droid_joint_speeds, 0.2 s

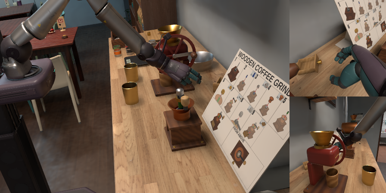R joints 2 56 -2 87 36 -19 34, 749 -60 1023, 60 33 -73, 48 -88 0, 42, tips 15 19 124, 23 76 125, 6 76 125, -10 40 66, -21 39 60. Torso joints 834. Base. Camera 459 -1157 1555, 6 88 -47, 98 -13 -12

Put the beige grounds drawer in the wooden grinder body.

[0.66, 0.62, 0.78, -0.86, -1.21, 0.38, 0.01, 0.54, 0.000, 0.000, 0.000, 0.000, 0.000, 0.000, 0.000, 0.000, 0.000, 0.000, 0.000, 0.000, 0.000, 0.000, 0.000, 0.000, 0.000, 0.000, 0.00]
